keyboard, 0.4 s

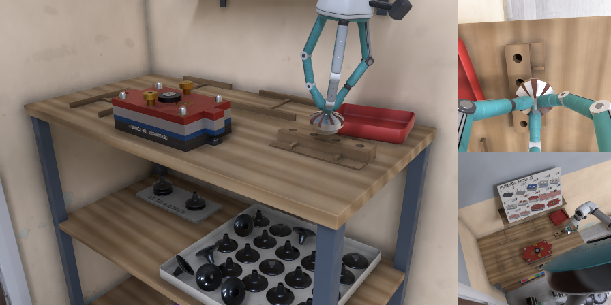R 158 216 693, -6 99 14, -95 -1 -30, 7, tips 0 -8 198, 9 5 198, -9 6 199. Base. Camera 311, -1 39 92, 100 2 0

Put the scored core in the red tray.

> d75 f1 w49 i1 j1 z29
